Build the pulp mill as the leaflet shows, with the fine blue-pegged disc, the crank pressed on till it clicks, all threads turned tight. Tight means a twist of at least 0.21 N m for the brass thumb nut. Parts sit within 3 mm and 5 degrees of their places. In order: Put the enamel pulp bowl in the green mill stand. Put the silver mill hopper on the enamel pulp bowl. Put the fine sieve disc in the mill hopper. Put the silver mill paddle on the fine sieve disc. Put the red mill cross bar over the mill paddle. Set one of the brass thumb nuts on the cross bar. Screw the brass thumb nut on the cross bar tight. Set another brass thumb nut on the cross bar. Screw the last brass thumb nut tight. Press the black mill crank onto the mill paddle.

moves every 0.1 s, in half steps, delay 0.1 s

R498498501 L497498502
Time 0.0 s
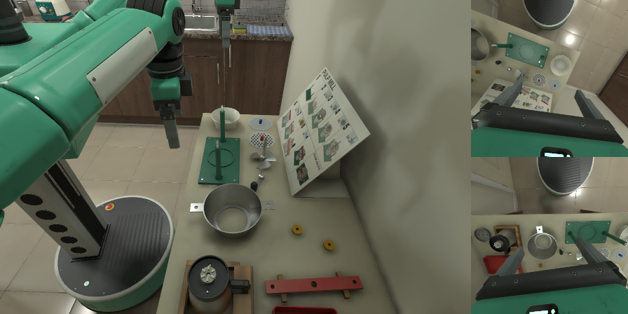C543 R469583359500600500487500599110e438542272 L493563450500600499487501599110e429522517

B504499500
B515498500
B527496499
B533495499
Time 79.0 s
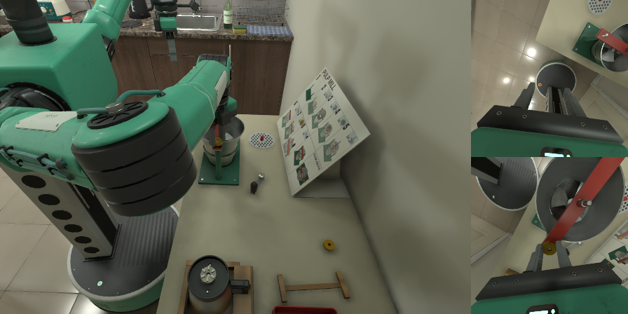C543 R489616388501600501581499558027e475546297 L447583465500600499523499403060e403522547

R494496494498612501500e493474504
R494496494498610501500e494476506
R494496494498610501500e494478506
R494496494498610501500e493476507
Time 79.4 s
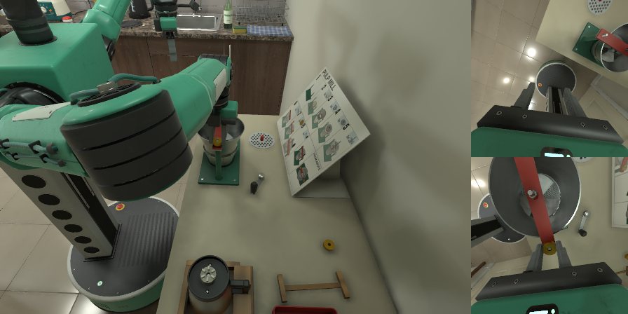C543 R490616388501600501598499479027e474541298 L447583465500600499523499403060e403521547

R493496493498610501500e493476507
R491496494501610502500e491474508
R491496494501610502500
R492496495499610503500
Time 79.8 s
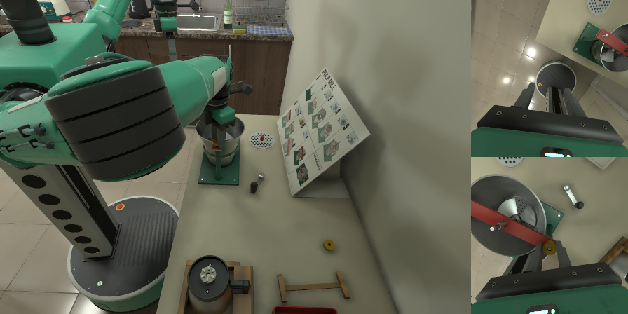C543 R490616388501600501551500414027e472535300 L447583465500600499523499403060e403521547

R492496495499610503500e493472514
R491496496499610503500e489468516
R491496496499610503500e488470515
R491496496501610502500e489472516
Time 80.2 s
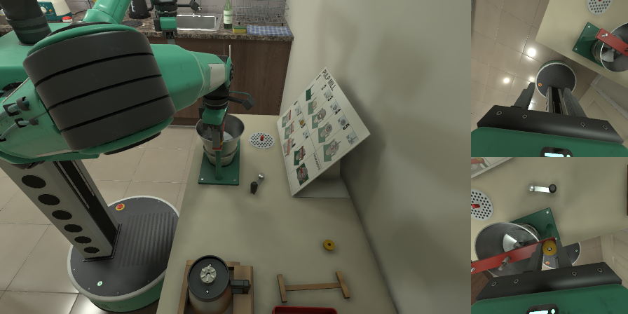C543 R490616388501600500472501404027e470529302 L447583465500600499523499403060e403521547

R491496496501610502500e487468518
R492496498501596502512
R492496498501518502500
R497496499500436500500
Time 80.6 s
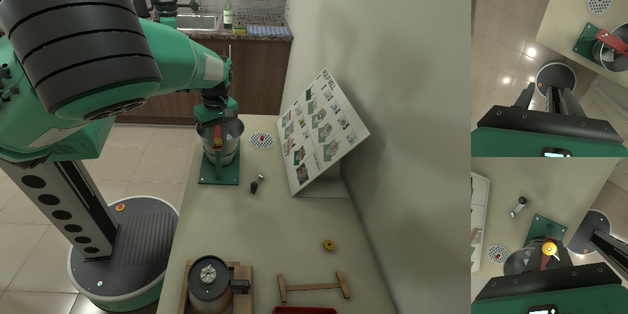C543 R489616388501600500412501452039e467522306 L447583465500600499523499403060e403522547

R501500497500398500500
R501500497500390500500
R499500498500390500500e514530489
R497498499500390500500
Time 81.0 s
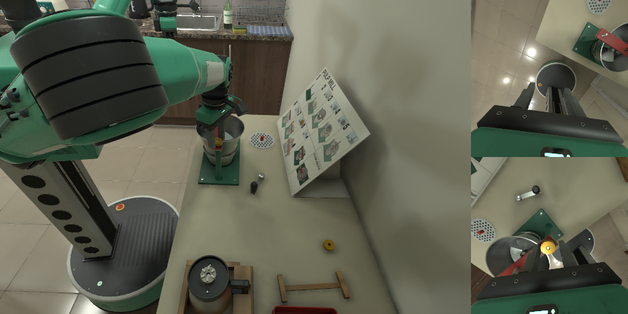C543 R489616388500600500456500410039e469529302 L447583465500600499523499403060e403522547

R497498502500390500500
R497500499500390500500e511530491
R499498498500390500500
R497498499500390500500
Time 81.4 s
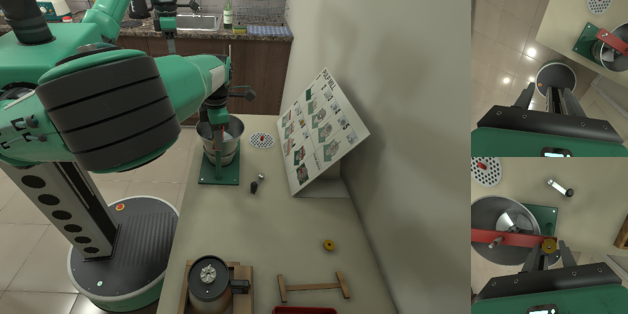C543 R489616388500600500537500407039e472535300 L447583465500600499523499403060e403521547

R497498499500390500500e509524492
R499500498502390499500
R497500499500390500500e507524493
R497500499500390500500
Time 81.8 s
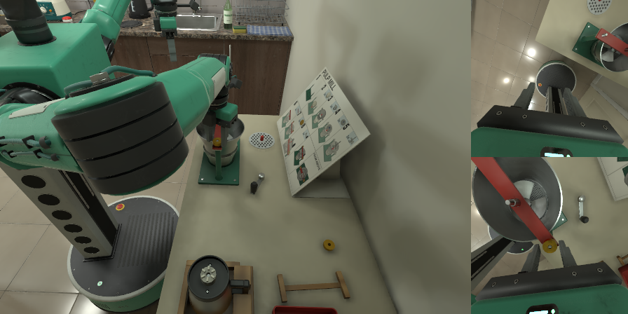C543 R489616388501600500593499464039e473540298 L447583465500600499523499403060e403521547

R499498498500390500500e507522496
R499498498500390500500
R497498499500390500500e507520496
R497498499500390500500
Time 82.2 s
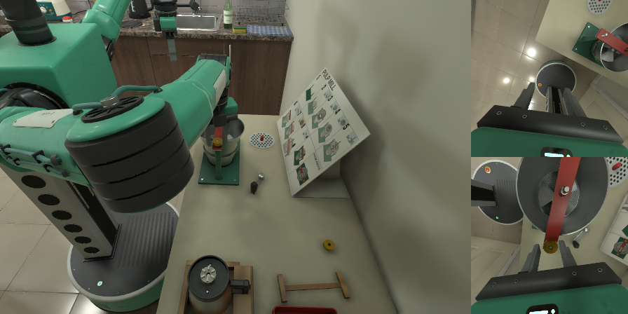C543 R489616388501600500590499544039e475545297 L447583465500600499523499403060e403522547

R497500499500392500500e506520498
R497500499500398500500
R499498498500436500500
R499498498500476500500
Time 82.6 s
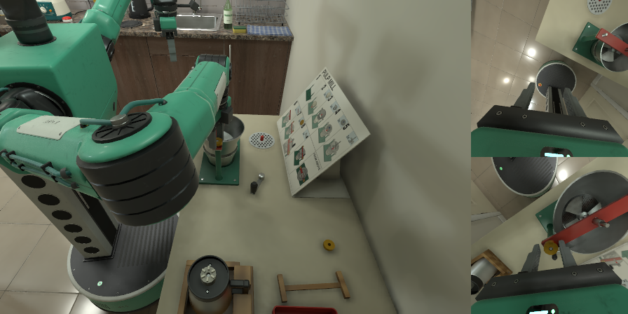C543 R489616388501600500530500595039e476549296 L447583465500600499523499403060e403522547

hold
hold
R498498501500546500461e499488506
R498498501500592500500
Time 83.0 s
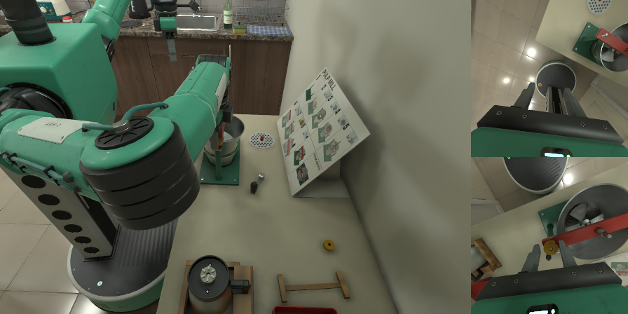C543 R489616388501600500520500598039e476550296 L447583465500600499523499403060e403522547

R497498499500608500500
R495498496500608500500e495480503
R495498496500608500500
R495498496500608500500e494478506
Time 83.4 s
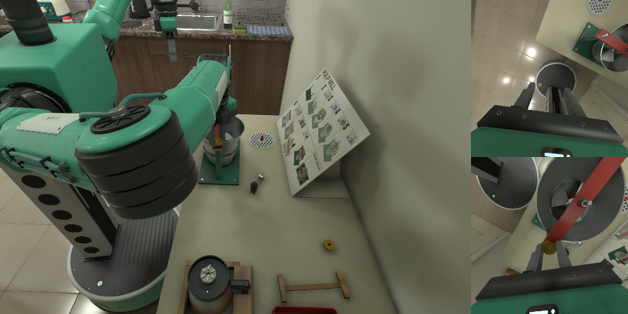C543 R489616388501600500581499559027e475546297 L447583465500600499523499403060e403522547

R494498494500608500500
R494498494500608500500
R494498494498608501500e495476508
R494496494499608503500e493472512
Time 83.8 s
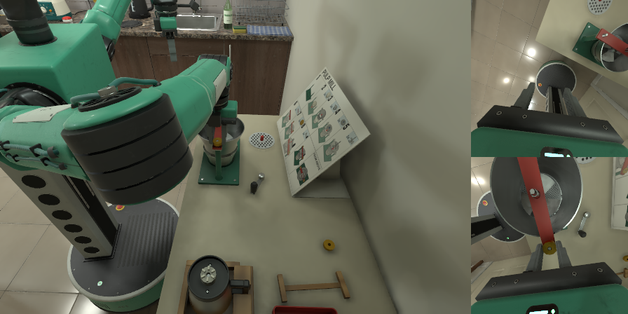C543 R490616388501600501598499482027e474542298 L447583465500600499523499403060e403522547

R494496494499608503500e493476507
R492496495498606501500e494478509
R492496495498594501500e494478509
R492496495498582501500e495478510
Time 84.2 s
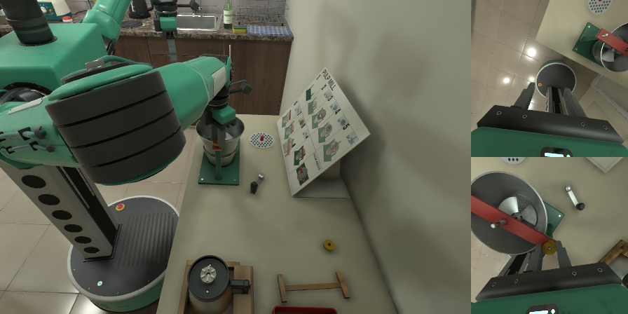C543 R490616388501600501556500417027e472536299 L447583465500600499523499403060e403522547

R492496495498578501500e495478510
R492496495499576503500e494480509
R492496495501576502500
R492496495500576500500
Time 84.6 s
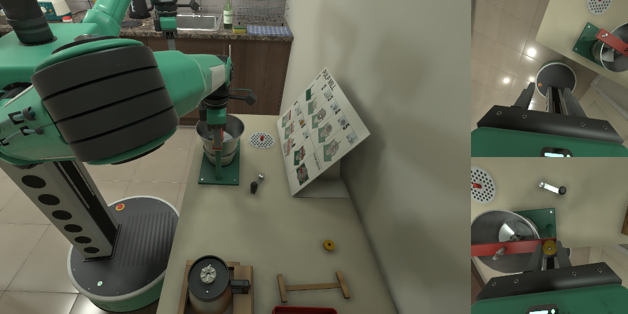C543 R490616388501600500499500400027e470532301 L447583465500600499523499403060e403521547

R492496495498576501500
R493496497499574503500
R496498498500482500500
hold
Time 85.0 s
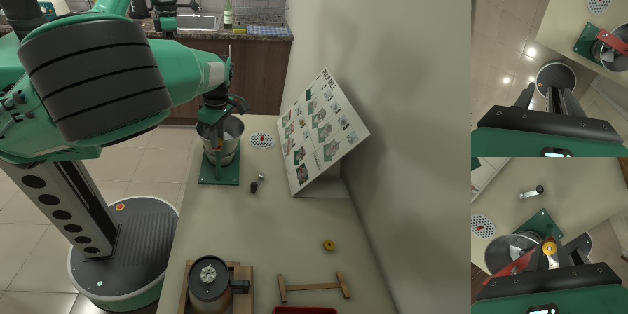C543 R490616388501600500448501415028e469528303 L447583465500600499523499403060e403522547

hold
hold
hold
R498498497500496500518
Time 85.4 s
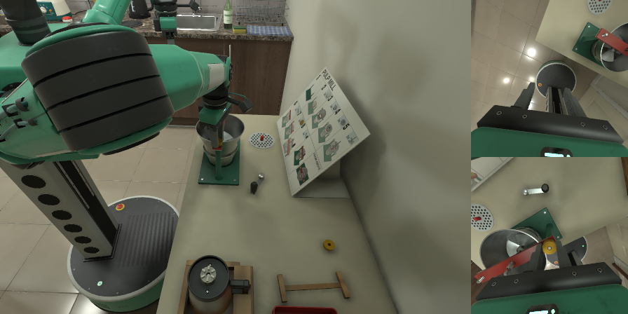C543 R490616388501600500465501406027e470530302 L447583465500600499523499403060e403522547

hold
hold
hold
R498494501
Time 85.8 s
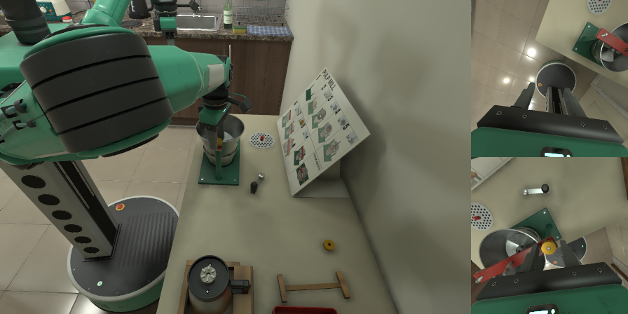C543 R490616388501600500466501406045e470530302 L447583465500600499523499403060e403522547

R498480501e494488502
R506468494500498500500
R525460477500492500500
R550470459500482500505
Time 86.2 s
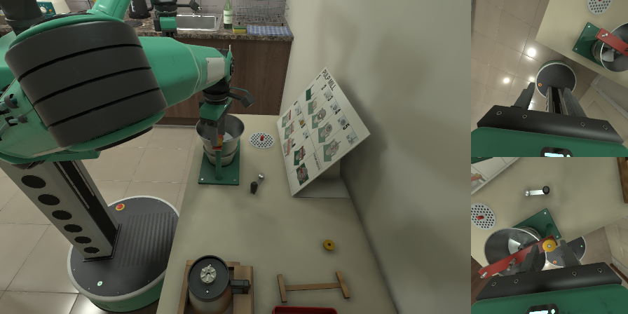C543 R491611387501600500468500405045e468528301 L447583465500600499523499403060e403522547

R576502440500472500500
R591534430500464500500
R593550426500458500500e508552469
R591552427499454498500
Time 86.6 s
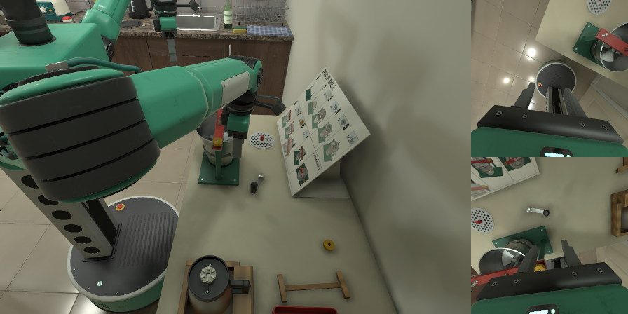C543 R508613374500600501490501400050e468535293 L447583465500600499523499403060e403522547

R590552429499450498500
R591552430499448498500
R592552429501446497500
R591550430501446497500
